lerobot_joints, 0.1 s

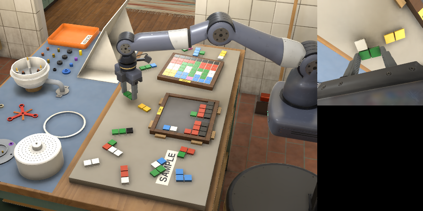R joints -14 75 20 0 85 -45, 718 159 71, 0 0 -100, -85 53 0, 51. Torso joints 501. Base. Camera 261 1429 1035, 20 -77 -61, -97 -26 0
{"j1.pos": -13.6, "j2.pos": 75.2, "j3.pos": 20.4, "j4.pos": -0.1, "j5.pos": 84.5, "j6.pos": -44.7, "grip.pos": 47, "t1.pos": 501.5, "forward.pos": 0.0, "left.pos": 0.0, "turn_left.pos": 0.0}

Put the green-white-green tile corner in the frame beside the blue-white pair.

{"j1.pos": -15.4, "j2.pos": 68.4, "j3.pos": 33.2, "j4.pos": -0.1, "j5.pos": 78.7, "j6.pos": -26.5, "grip.pos": 43, "t1.pos": 501.4, "forward.pos": -0.2, "left.pos": 0.0, "turn_left.pos": 0.0}
